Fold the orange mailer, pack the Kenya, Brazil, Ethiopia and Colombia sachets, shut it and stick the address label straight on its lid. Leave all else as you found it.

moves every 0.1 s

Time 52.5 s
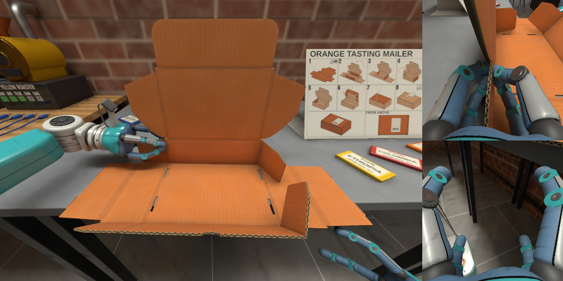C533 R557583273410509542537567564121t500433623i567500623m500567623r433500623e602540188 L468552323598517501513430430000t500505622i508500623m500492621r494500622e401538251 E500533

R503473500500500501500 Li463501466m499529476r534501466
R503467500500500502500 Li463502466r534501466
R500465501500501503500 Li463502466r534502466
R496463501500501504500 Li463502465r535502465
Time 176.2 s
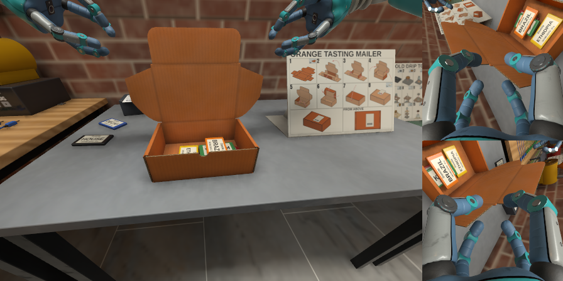C533 R538494346413549492471462588037t500475623i527500623m500525622r474500622e605495286 L446496335585550514494536407042t500528623i527500623m500474623r473500623e377503268 E500533

R484486525517484513500t500504499i494500499m500494499r505500499 L510484531521516490500t500498500i499500500m500502500r501500500
R485487522515487512500t500498501i501500501m500502501r498500501 L509485527520514491500t500494499i496500499m500503499r503500499
R488490517512489510500t500497501m500503501 L508488521516511493500t500499501i505500502m500495502r495500502
R493494508 L504494511508506496500m500496501r497500501
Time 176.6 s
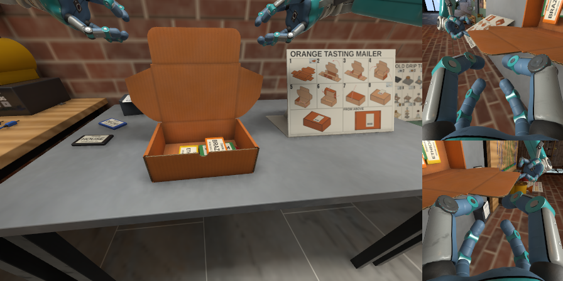C533 R531488357408534482463437568036t500475623i525500623m500524623r475500623e588486295 L450490348594534506482563425035t500525623i523500623m500477623r477500623e389502279 E500533

R498497501502499501500 L501497502
hold
R501499499 Lr499500500
hold
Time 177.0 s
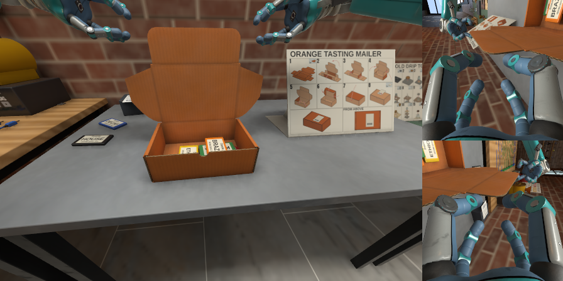C533 R531488357408534482463436568038t500474623i525500623m500526623r474500623e586485296 L450489348594534505481564425038t500526623i526500624m500475623r475500623e390501280 E500533

hold
hold
L500499498
L499499498
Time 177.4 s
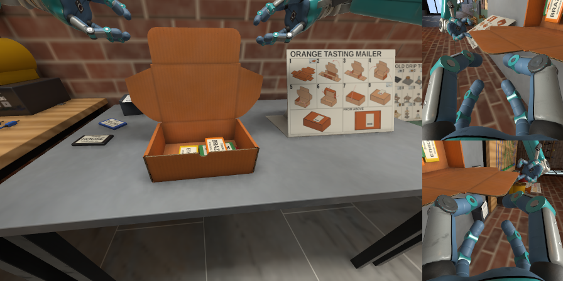C533 R531488357408534482463436568038t500474623i525500623m500526623r474500623e586485296 L450490348594534505482563425038t500526623i526500624m500474623r474500623e390502280 E500533

hold
hold
hold
R489502496501500500500 L511502499501500500500
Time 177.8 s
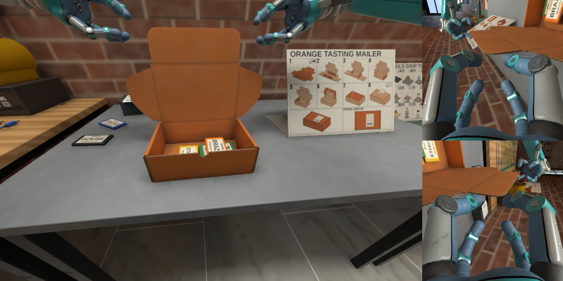C533 R530488357408534482463436568038t500474623i525500623m500526623r474500623e586485296 L450490348594534506482564425038t500526623i526500624m500474623r474500623e390502280 E500533

R479506494 L522506499502500500500
R475508493501500500500 L527508499
R475507493 L526508499501500501500
R476507493501500500500 L525507499
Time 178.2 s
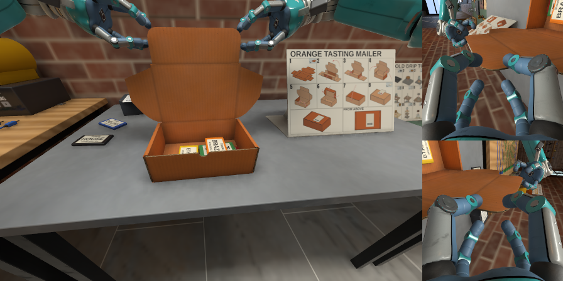C533 R519492354408534482463435567038t500474623i525500623m500526623r474500623e584491295 L462494348594535506481565426038t500526623i526500624m500474623r474500623e394505281 E500533

R477506494502500501500 L524506499501500500500
R486504496 L515503499
L505500499
hold
hold
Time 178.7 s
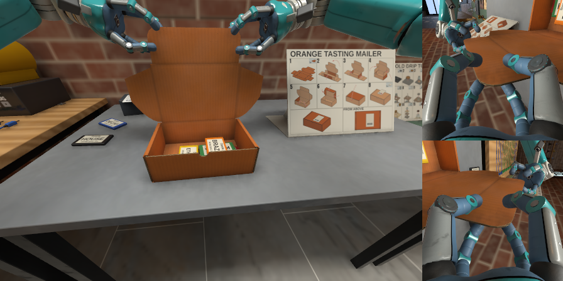C533 R514494353407534483464434566038t500474623i525500623m500526623r474500623e582494294 L467496348594534506481565427038t500526623i526500624m500474623r474500623e397507281 E500533

R500498499t500506500i496500500m500495500r504500500 Lt500495500i494500500m500505500r505500500
hold
Rt500506500i495500500m500495500r504500500 Lt500495500i494500500m500505500r505500500
Rt500506500i495500500m500495500r504500500 Lt500495500i494500499m500505500r505500500
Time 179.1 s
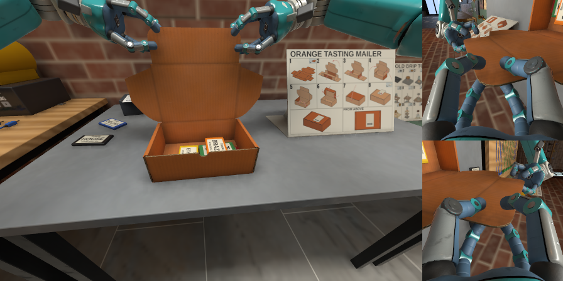C533 R514494353407534483464434566027t500481623i521500623m500521623r478500623e582494294 L467496348594534506481565427028t500521623i520500624m500479623r479500623e397507281 E500533

Rt500506500i495500500m500495500r504500500 Lt500495500i494500499m500505500r505500500
Rt500506500i495500500m500495500r504500500 Lt500495500i494500500m500505500r505500500
Rt500506500i495500500m500495500r505500500 Lt500495500i495500500m500506500r505500500
Rt500506500i495500500m500494500r505500500 Lt500495500i495500500m500506500r505500500
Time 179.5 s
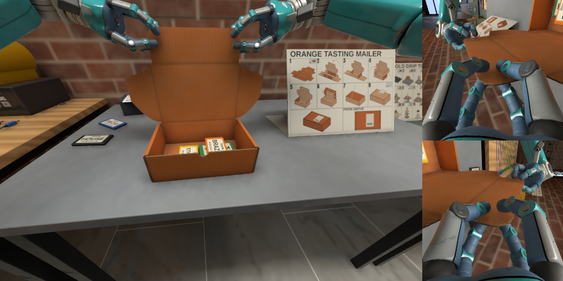C533 R514494353407534483464434566014t500488624i515500623m500516624r483500623e582494294 L467496348594534506481565427016t500514623i514500623m500485624r485500623e397507281 E500533

Rt500506500i495500500m500494500r505500500 Lt500495500i494500500m500506500r505500500
Rt500506500i495500500m500494500r505500500 Lt500495500i495500500m500506500r506500500
Rt500506499i495500500m500498499r505500500 Lt500495500i494500500m500506500r506500500
Rt500501499i495500500r505500500 Lt500499499i499500499m500506499r506500499
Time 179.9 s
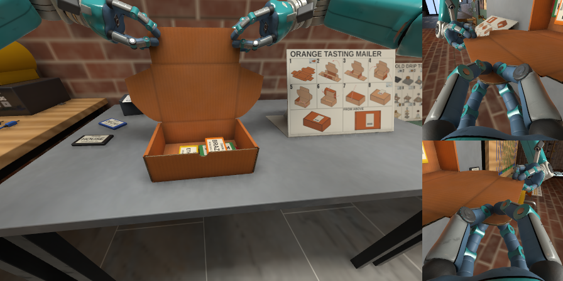C533 R514494353407534483464434566006t500493624i510500624m500513624r487500624e582494294 L467496348594534506481565427006t500510624i510500624m500490625r490500624e397507281 E500533

Ri494500500r501500500 Lt500498499i497500499m500503499r503500499
Ri494500499r500500499 Lt500491495i487500492m500513492r512500493
Rt500503499i497500499m500497499r503500499 Lt500483490i476500484m500523484r521500485
Rt500510495i487500492m500487494r515500493 Lt500479486i470500478m500529478r527500479
Rt500517489i478500483m500477485r524500485 Li472500479
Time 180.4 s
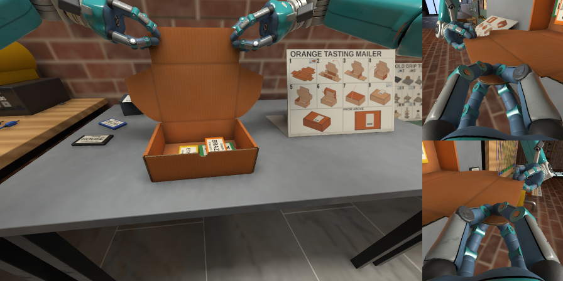C533 R514494353407534483464434566005t500493624i507500624m500512623r489500623e582494294 L467496348594534506481565427002t500508623i508500623m500492623r492500622e397507281 E500533

Rt500521485i472500477m500472480r529500479
R501499497504500500500i473500478m500475481r526500480 L500498496505500500500
R502498493512500501500i474500479m500475482r526500481 L500499492512500501500
R503499489521500503500 L501500488521500503500
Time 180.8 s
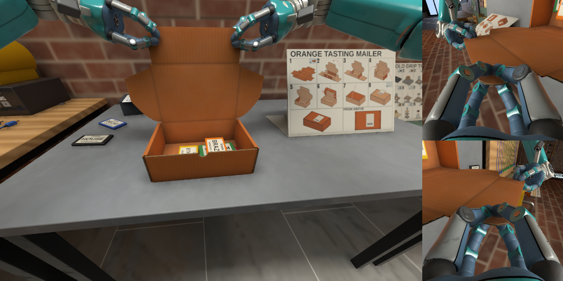C533 R514494352407535486464429560002t500494623i506500623m500510622r491500622e585496293 L467496347594534509481571433002t500508623i507500623m500492623r493500622e396508280 E500533

R503501485530500504500e525527483 L501501484530500504500
R503503482537500504500 L501504482536500504500
R504506482540500505500 L501508482540499505500
R504509483542500505500r524499482 L501511483542499505500r524500481
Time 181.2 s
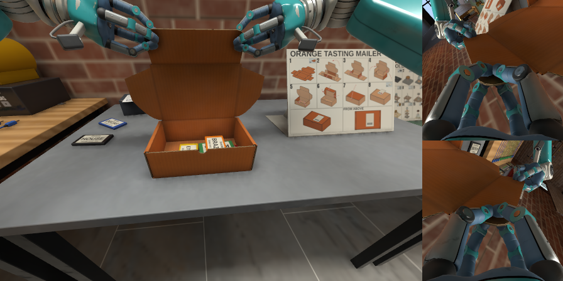C533 R515496345405531503470406517003t500494623i506500623m500510622r492500622e594510284 L468497340591531527475594476002t500508623i507500623m500492623r493500622e392518270 E500533

R503511485542500505500 L500513485541500505500
R503514488542499505500 L499515488542500506500
R503515491542499505500 L499516491542499506500
R503516493542500505500 L498517494541499505500
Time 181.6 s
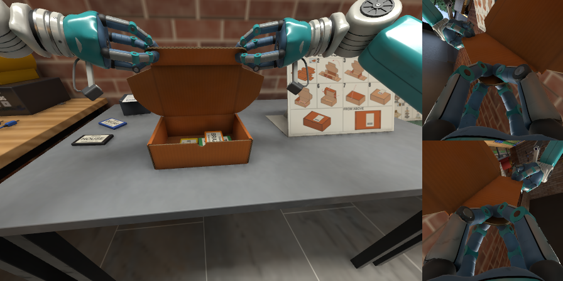C533 R515502340403516518478412458003t500494623i506500623m500510623r492500622e596525272 L469504335589516542467588535002t500508623i507500623m500492623r493500622e392530257 E500533

R502518496541500504500 L498518497541499505500
R502518499538500504500 L497517500539499505500
R501517501536500504500i474499479m501475481r524499483 L497515503536499504500
R501515503532500503500 L497513504532499504500
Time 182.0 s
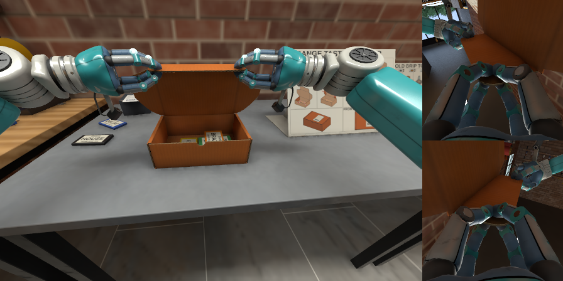C533 R515509340403496522483448417003t500494623i506500623m500510623r492500622e588536263 L469511335589497546463552577002t500508623i507500623m500492623r493500622e400540247 E500533

R501513503526500502500 L497510504526499503500
R501506501512500501500i474499479m501475482r524499483 L497503503512499501500
R502497498492500499500i474499479m501475482r524499483 L498494499492499499500i474500480m501528478r524500482
R503489496476500497500i474499479m501475482r524499483 L498486497477500497500
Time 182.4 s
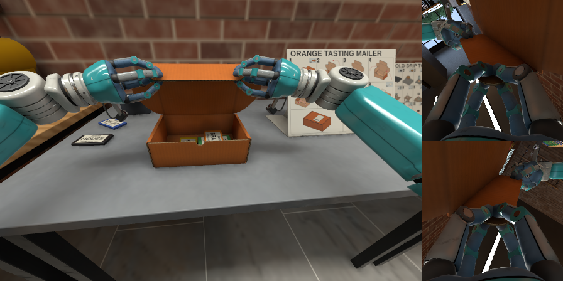C533 R515511341403491521484461409003t500494623i506500623m500510623r492500622e585537261 L469513335589491545462539584002t500508623i507500623m500492623r493500622e403542245 E500533

R503484496467500495500i474499479m501475482r524499483 L498482496467500496500
R502481499462500495500i474499479m501475482r524498483 L498480498461500496500
R502480502458500495500i474499479m501475482r524498483 L499479501458500495500
R502480504457500495500i474498479m501475482r524498483 L498478504457500495500
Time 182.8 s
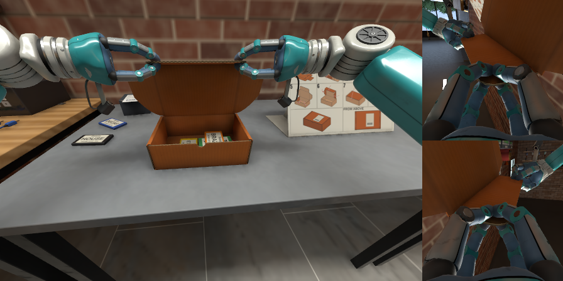C533 R515505340403507521481425436003t500494623i506500623m500510622r491500622e594529268 L469507334589508545465575557002t500508623i507500623m500492623r493500622e392533253 E500533

R501482506460500495500i474498479m501475482r524498483e513466527 L498480506460500496500
R501486507468500495500i474498479m501475482r524498483 L498485506468500497500
R502491504483500497500i474498479m501475482r524498483 L498491503482500498500
R502496501494500499500t501520485i474498479m502475482r524498483
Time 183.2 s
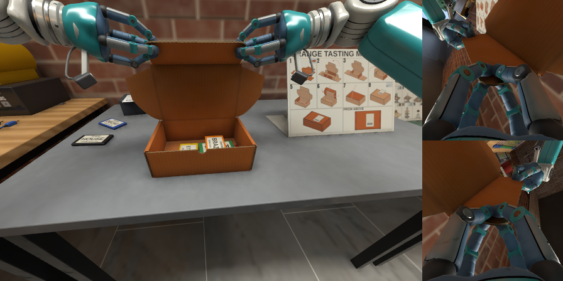C533 R515499342404524513474405482003t500494623i506500623m500510622r491500623e597518277 L469501337590524537471595510002t500508623i507500623m500492623r493500622e389523262 E500533

Rt501520485i474498479m502475482r524498483
Rt501520485i474498479m502475482r524498483 Lm501528477
Rt500513492i483499489m501484490r515499491 Lt500488493i483500489m501519488r516500490
R503498500t500502499i497500499m500497499r503500499 Lt500498499i497500499m500503499r503500499
Rt500499500i501500500m500501500r499500500 L497498499t500501500i501500500m500499500r499500500
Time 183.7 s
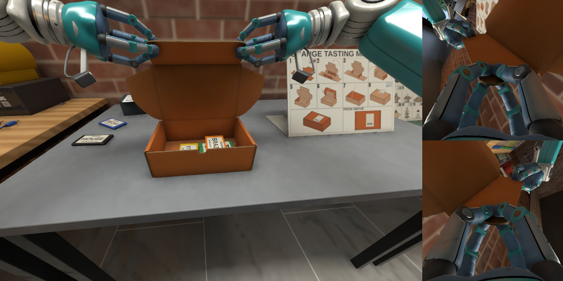C533 R516499342404524513474405483005t500493624i507500624m500511623r490500623e597518277 L469501336590524537471595510004t500509623i509500624m500491624r492500623e389523263 E500533

R503498499t500498500i502500500m500502500r498500500 L496498499t500502500i502500500m500498500r498500500
R503498499t500497499i503500499m500503499r497500499 Lt500503499i503500499m500497499r497500499
R503497499t500493499i506500499m500506499r494500499 L497498499t500506499i506500499m500494499r494500499
R507496499t500483499i515500499m500516499r485500499 L494497497t500515499i516500499m500484499r484500500
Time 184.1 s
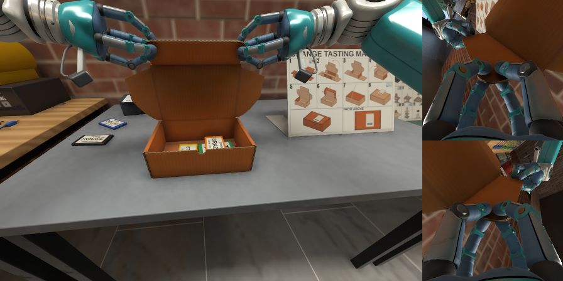C533 R517499342404524513474405484016t500487623i512500623m500515622r486500622e598518277 L467500336590524537471595510014t500514623i513500623m500487623r487500622e388523262 E500533

R516494498499500500500t500484500i515500500m500515500r487500500 L485494494499500500500t500515500m500484499
R525492497499499499500t500490500m500508501r491500501 L476492491498501500500t500509500i510500500m500489500
R530492498500498498500t500497500i506500501 L471492491499502501500m500496501
R531497503504494495500 L469496496503506506500i502500501
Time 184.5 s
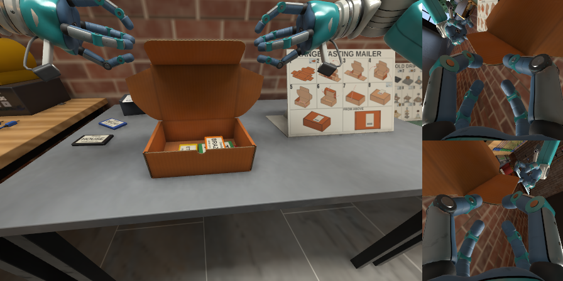C533 R528496342404526510472406483039t500474623i525500623m500526623r475500623e603516276 L457498333590526534469595509039t500526623i525500623m500474623r474500623e383521259 E500533

R528505513512485490500 L469504506510514513500
R524510522519478486500 L471510515516521519500
R521514525522476484500 L473513519518524521500
R520514523523476484500 L475513519518524521500
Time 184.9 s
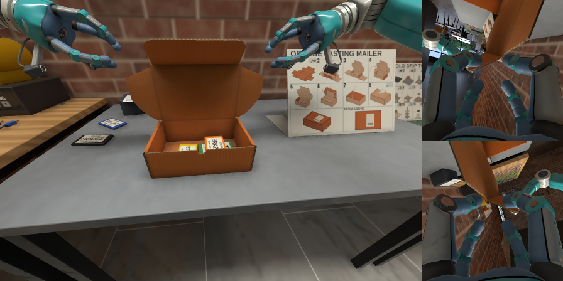C533 R538501349410543494465419452039t500474623i525500623m500526623r475500623e600502285 L445503338589543517454581537039t500526623i526500623m500474624r474500623e381511266 E500533

R520513522523476484500 L475513518519523521500
R517511518519480486500 L479511515516519518500
R509505509510490492500 L489505507508510510500
hold
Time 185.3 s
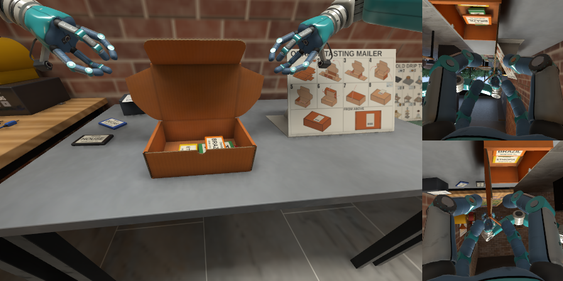C533 R545506357422561484469442425039t500474623i525500623m500526623r475500623e591487294 L436508344579561504451559565038t500526623i526500623m500474624r474500623e383501275 E500533

hold
L500498499501500500500
hold
hold
hold
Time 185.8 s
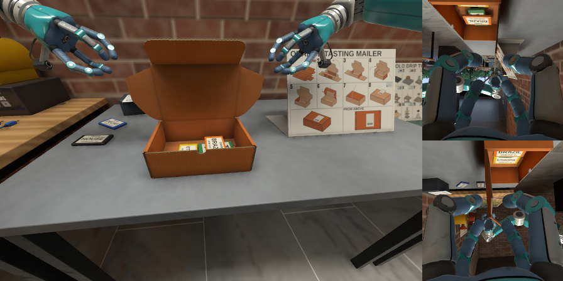C533 R545506357422561485469442425039t500474623i525500623m500526623r475500623e591487294 L436508344579561505451558565038t500526623i526500623m500474624r474500623e383501275 E500533

R492505495503504500500 L509506502502500500500
R484511491505507500500 L518514504505499500500
R481515491504505501500 L522516503
R478515495 L520515502
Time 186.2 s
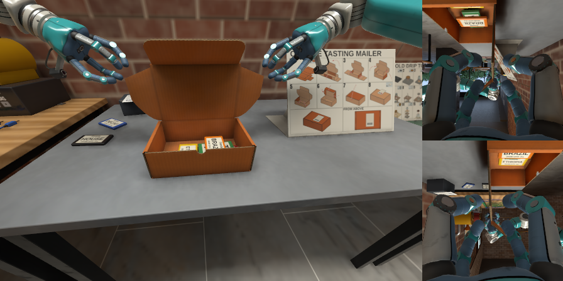C533 R539511355422562493464445424039t500474623i525500623m500526623r475500623e595497290 L442513346579561508450555567038t500526623i526500623m500474624r474500623e386505275 E500533

R476516497 L520515501
R478515497 L519514501
R487508497 L513507500
L503501499
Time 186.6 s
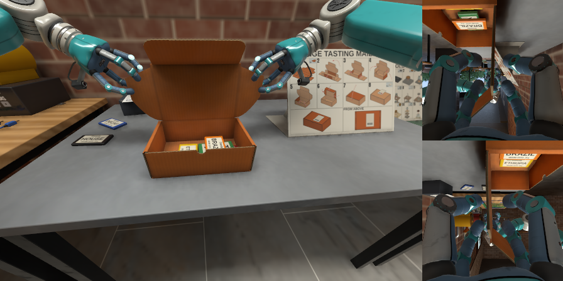C533 R531517354421561493464445424039t500474623i525500623m500526623r475500623e592501289 L450519346579561508450555567038t500526623i526500623m500474624r474500623e390509276 E500533

R499499499
hold
hold
hold
Rt500504500i495500500m500495500r505500500 Lt500496501i495500500m500506500r505500500
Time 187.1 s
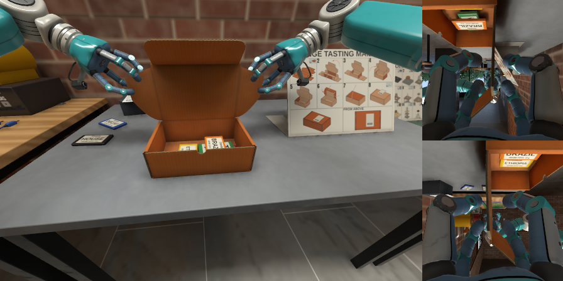C533 R530517354421561493464445424039t500474623i525500623m500526623r475500623e592501289 L450519346579561508450555567038t500526623i526500623m500474624r474500623e390509276 E500533

hold
Rt500504500i495500500m500495500r505500500 Lt500496500i494500500m500506499r505500500
Rt500504500i494500500m500494500r506500500 Lt500494500i494500500m500507499r505500500
Rt500504500i495500500m500495500r505500500 Lt500494500i494500500r505500500
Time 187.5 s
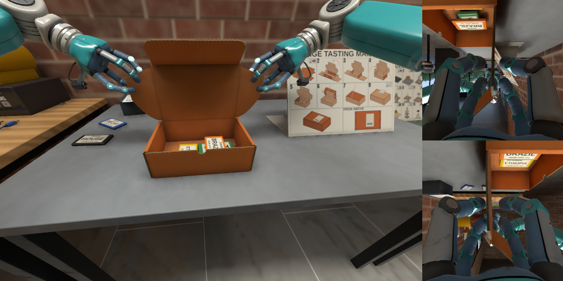C533 R531517354421561493464445424027t500479623i519500623m500519623r481500623e592501289 L450519346579561508450555567024t500520623i519500624m500482623r480500623e390509276 E500533

Rt500504501i494500500m500494500r506500500 Lt500495500i494500500m500505500r505500500
Rt500504501i494500500m500494500r506500500 Lt500494500i494500500m500505500r505500500
Rt500505500i494500500m500494500r506500500 Lt500494500i494500500m500505500r505500500
Rt500506499i494500499m500494499r501500499 Lt500494500i494500500m500505500r505500500
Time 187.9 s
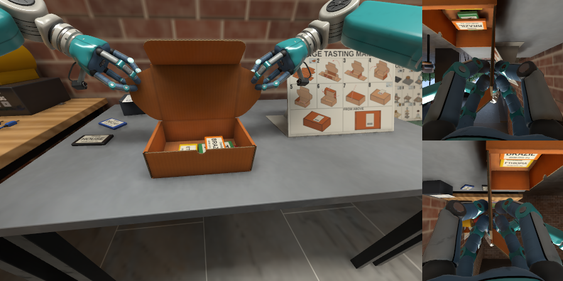C533 R531517354421561493464445424015t500485623i512500624m500513624r486500624e592501289 L450519346579561508450555567012t500512624i513500624m500487623r486500623e390509276 E500533

Rt500506499i494500499m500494499 Lt500494500i494500500m500505500r505500500
Rt500505500i494500500m500494500 Lt500494500i493500500m500505500r506500500
Rt500505500i495500500m500495500 Lt500499499i495500499m500501499r506500499
Rt500501499i499500499m500498499 Li498500499r506500500
Rt500507496i490500494m500490494r509500496 Lt500494497i492500496m500507497r505500497
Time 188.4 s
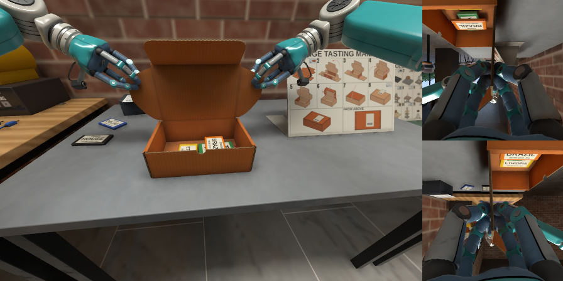C533 R531517354421561493464445424007t500489624i508500624m500509624r486500623e592501289 L450519346579561508450555567008t500510624i509500625m500489624r491500624e390509276 E500533

Rt500513492i482500487m500482487r518500490 Lt500487494i483500490m500516492r513500492
Rt500517489i476500483m500477483r523500486 Lt500482490i474500483m500524486r521500485
R501498497500507500500r518500489 L501499496500493500500t500481488i473500480m500525483r523500483
R501498492500519500500t500514491i478500484 L502499491500481500500i474500481
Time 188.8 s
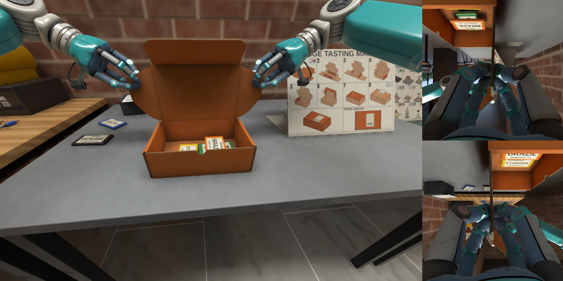C533 R530518354421561496461445426002t500491622i506500622m500507622r491500621e593503288 L450519346578561511448555565002t500507623i507500624m500492623r492500623e389510274 E500533

R500498486500528501500m500479485 L503499486499472500500t500482489m500523484
R498498483500535502500 L506499483499465499500
R494497483500539502500 L509500483499461498500e491521471
R490497483499541502500 L513500483499459497500e505525480
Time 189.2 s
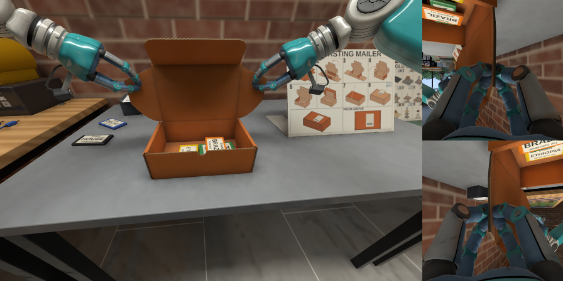C533 R529518348428561534431445454003t500491622i506500622m500507622r491500621e605515275 L452519341564561547423555532002t500507624i507500624m500492623r493500622e382518262 E500533

R487497483499542503500 L516501486499458497500e522528492
R485496486500541503500 L518500490500458498500e539528505
R483497489501542502500 L519501492500457498500e552525513
R481498490502543503500 L520502494501457498500e561520517
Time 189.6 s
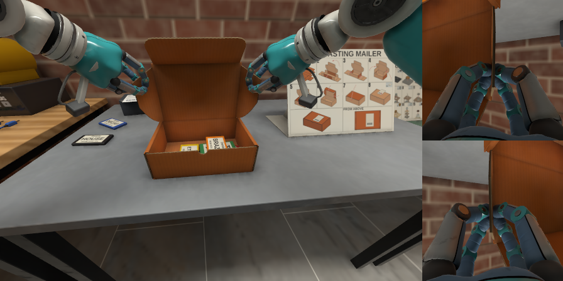C533 R524518343460559570418442502003t500491622i506500622m500507622r491500621e597524272 L459519337525559577421558481002t500507623i507500624m500492623r493500622e396529262 E500533

R481499489504540503500 L519503495503460498500e560514515
R486502487508530504500 L516506491508470498500e542512504
R493506485513517504500 L510510487513482499500
R498512481519508503500 L506515482518491501500
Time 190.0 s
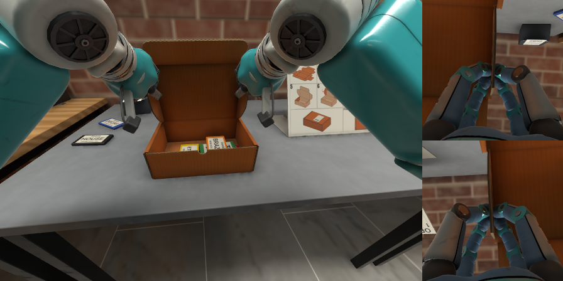C533 R520520338492548588430435529003t500491622i506500622m500507622r491500621e581532269 L464521333490547588438566458002t500507623i507500624m500492623r493500622e414535263 E500533

R501516478523503502500i479500485m501478485 L503520480522497502500
R502519478523501502500m501478485 L502524480522499502500
R501521481521500503500m502478485 L501527482520500502500e483510471
R501522485519499502500m502478485 L501527486517500502500e486507477
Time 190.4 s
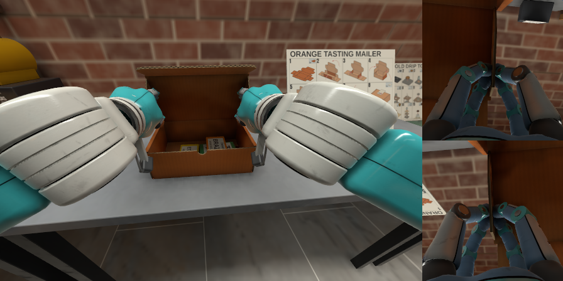C533 R520528330493516598434426507003t500491622i506500622m500507622r491500621e589541254 L465528324487515598437575480002t500507623i507500624m500492623r493500622e407541250 E500533

R501520488516499502500m502478485r516500490 L501526489514500502500e492505482
R501516491512500502500t501515491m502478485 L500522493511500502500
R500511494508500501500m502478485 L500517496507500501500
Rm502478485
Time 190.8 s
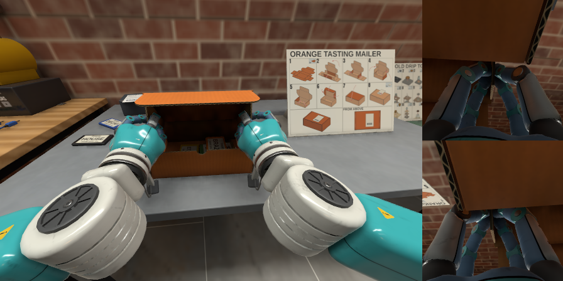C533 R521535326492497600435424492003t500491622i506500622m500507622r491500621e592544246 L466536320488496599436576495002t500507624i507500624m500492623r493500622e404543244 E500533

R500500499501500500500t501515490m502478485 L500506501
Rt501515490m502478485 L499504502499499501500
Rt501515490m502478485 Lt500482488i475501482m501523484r522501485
Rt501515490m502478484
